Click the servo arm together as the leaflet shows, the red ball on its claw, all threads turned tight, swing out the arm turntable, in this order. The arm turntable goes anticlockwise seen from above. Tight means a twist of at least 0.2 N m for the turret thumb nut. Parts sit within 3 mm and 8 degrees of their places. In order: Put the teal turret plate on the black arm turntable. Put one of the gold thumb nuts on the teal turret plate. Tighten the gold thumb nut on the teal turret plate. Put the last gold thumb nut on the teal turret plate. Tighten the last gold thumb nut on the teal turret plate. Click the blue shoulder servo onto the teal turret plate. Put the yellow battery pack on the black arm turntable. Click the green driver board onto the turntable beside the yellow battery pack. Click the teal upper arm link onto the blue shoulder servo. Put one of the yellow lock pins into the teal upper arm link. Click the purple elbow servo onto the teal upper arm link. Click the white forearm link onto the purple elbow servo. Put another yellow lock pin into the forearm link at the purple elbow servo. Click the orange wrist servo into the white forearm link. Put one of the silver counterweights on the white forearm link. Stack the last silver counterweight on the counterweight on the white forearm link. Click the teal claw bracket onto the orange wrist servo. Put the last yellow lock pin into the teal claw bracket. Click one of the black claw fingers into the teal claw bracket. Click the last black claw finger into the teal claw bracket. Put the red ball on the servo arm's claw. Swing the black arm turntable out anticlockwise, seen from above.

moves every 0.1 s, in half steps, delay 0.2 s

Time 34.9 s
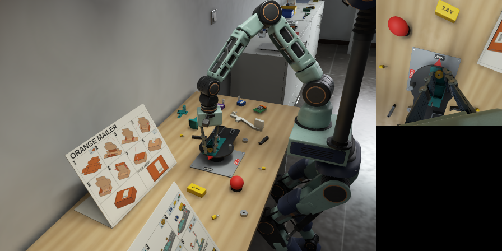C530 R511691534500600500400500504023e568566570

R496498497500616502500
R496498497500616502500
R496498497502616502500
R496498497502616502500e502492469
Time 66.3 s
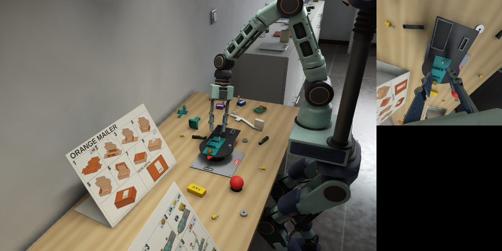C530 R522680561486591462598518507040e587553558

R545522611446522501500
R545538609443522498500
R541552597445518495500
R537562582449514495500
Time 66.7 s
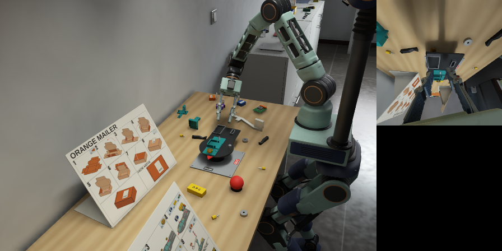C530 R531684585474568432597517481040e580564583

R529562563457510496500
R522556545467508494500
R514538528479504495500
R508522515488502498500
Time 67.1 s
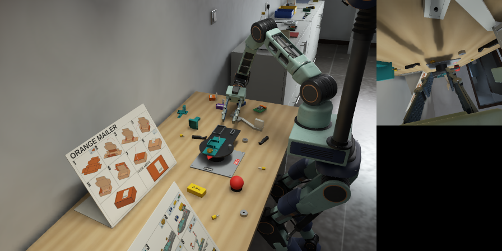C530 R539696602468541415594505467040e577592612

R503512506
R500506500
hold
hold
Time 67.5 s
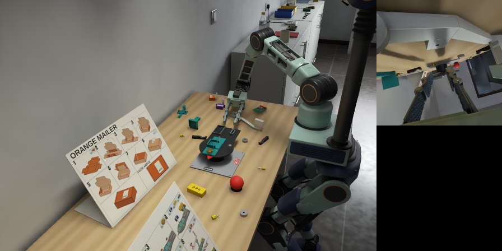C530 R540700606467534412594501465040e577604620

hold
R479506491500492500500
R457512482500486498500
R444518473500480498500
R445520469500480500500
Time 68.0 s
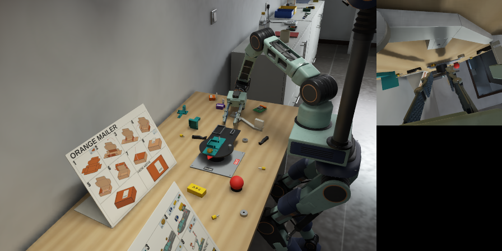C530 R540700605467535412594501465040e576605619

R456520459500486500500
R469518452500494500500
R481514452
R488514453
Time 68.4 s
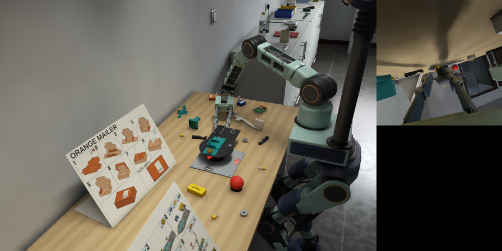C530 R527705598482534408598500480040e567611616

R490510457
R493508463500500500500
R494508471
R497506476
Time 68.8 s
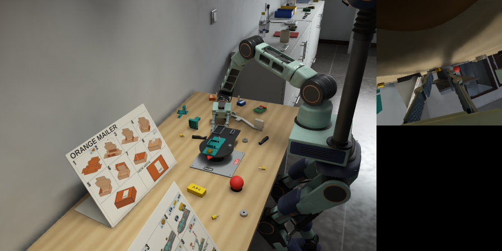C530 R524708587482534408598500481040e564610613

R498504488
R499500496
hold
hold
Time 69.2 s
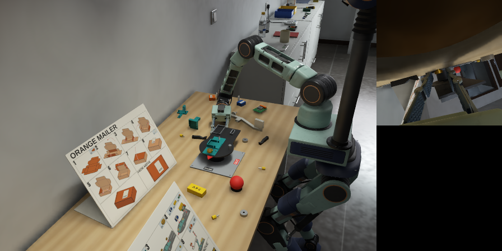C530 R523709582482534408598500481040e563609611

R500500500500500500460
hold
hold
hold
hold
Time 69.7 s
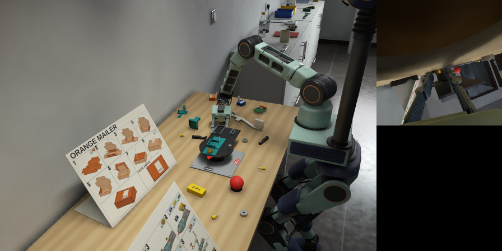C530 R523709582482534408598500481032e563609611

hold
hold
hold
R502496512
R505494526
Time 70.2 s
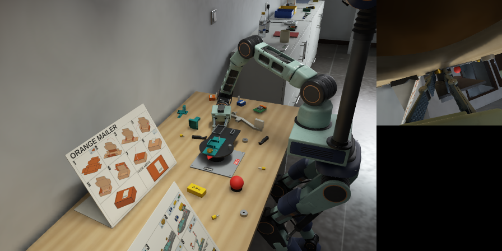C530 R523709582482534408598500481023e563609611

R507494537
R508498543
R510500547
R510498547
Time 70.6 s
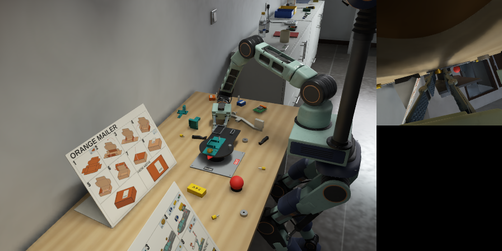C530 R524708587482534408598500481023e564610613

R508494547e506518511
R508486543
R504458530
R502430514500502500500
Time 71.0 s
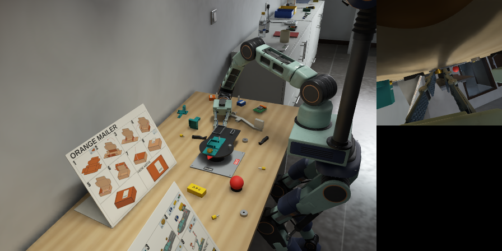C530 R526707598482534408598500481023e566614616

R499414490500504500500
R497410466
R495428430498504500500
R490452398498504500500
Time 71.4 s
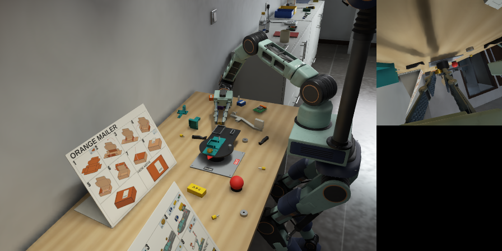C530 R527694601480535408598500479023e569604614

R490476380498504500500
R490492382
R491506400500502500500
R492514424500502500500
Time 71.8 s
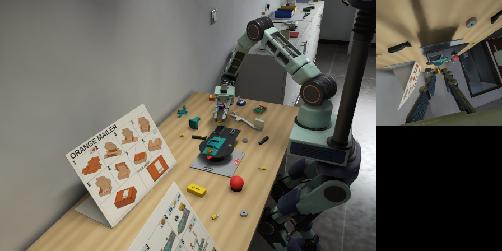C530 R525683584477534409597500476023e570587604

R496520454
R500522482500502500500
R499516496
R500506500
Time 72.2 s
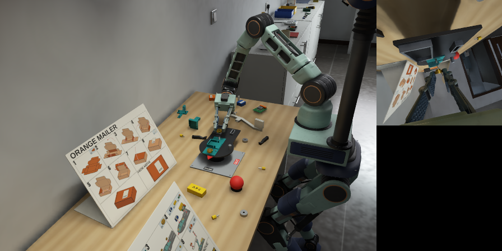C530 R524685564476534409597500474023e568583598

hold
hold
hold
R500506500
R500510502
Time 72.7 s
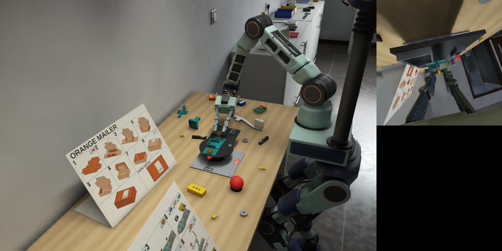C530 R524687563475534409596500473023e568584599

R500510502
R500506500502500500500
R500506500
R500506500
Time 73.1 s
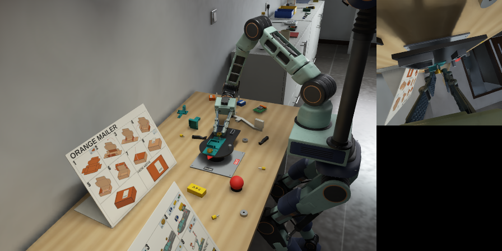C530 R524689563475534409596500473023e567586600

R500508500
R500510500
R500510500502500500500
hold
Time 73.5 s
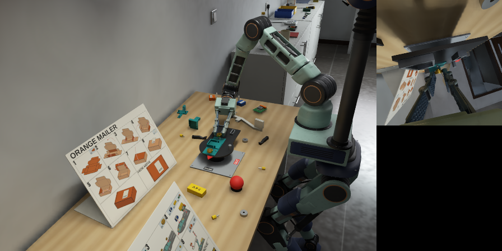C530 R524689563475534409596500473023e567586600

hold
R500504500
R500498500
R500496502
hold
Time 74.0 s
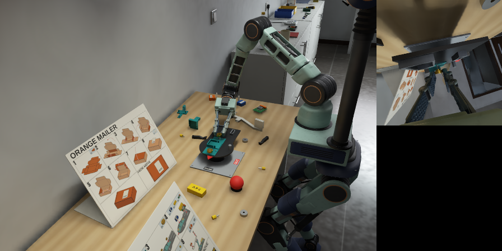C530 R524689563475533409596500473023e567586600

R500500502
R500502500
R500504500
R500506500e492506499
